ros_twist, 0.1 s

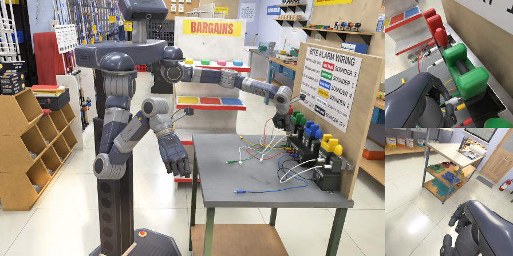R 422 -344 184, 19 18 -97, 70 -71 0, 8, tips 17 30 106, 18 63 108, 7 44 74, -10 40 66, -21 39 60. L 639 448 121, 36 -4 -93, 44 -87 21, 0, tips 18 -36 106, 19 -56 108, 7 -46 62, -10 -44 55, -22 -42 51. Base. Camera 792 -1163 661, -37 87 -33, 91 41 5

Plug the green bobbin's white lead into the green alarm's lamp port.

right_twist: {linear: {x: 0.000, y: 0.000, z: 0.000}, angular: {x: 0.00, y: 0.00, z: 0.00}}
right_gripper: {position: 0.008}
right_thumb: {thumb_x: 0.000, thumb_y: 0.000, thumb_z: 0.000}
right_index: {index_x: 0.000, index_y: 0.000, index_z: 0.000}
right_middle: {middle_x: 0.000, middle_y: 0.000, middle_z: 0.000}
right_ring: {ring_x: 0.000, ring_y: 0.000, ring_z: 0.000}
right_little: {little_x: 0.000, little_y: 0.000, little_z: 0.000}
left_twist: {linear: {x: 0.029, y: 0.028, z: 0.007}, angular: {x: -0.01, y: 0.02, z: 0.16}}
left_gripper: {position: 0.000}
left_thumb: {thumb_x: 0.000, thumb_y: 0.000, thumb_z: 0.000}
left_index: {index_x: 0.000, index_y: 0.000, index_z: 0.000}
left_middle: {middle_x: 0.000, middle_y: 0.000, middle_z: 0.000}
left_ring: {ring_x: 0.000, ring_y: 0.000, ring_z: 0.000}
left_little: {little_x: 0.000, little_y: 0.000, little_z: 0.000}
cmd_vel: {linear: {x: 0.000, y: 0.000}, angular: {z: 0.00}}
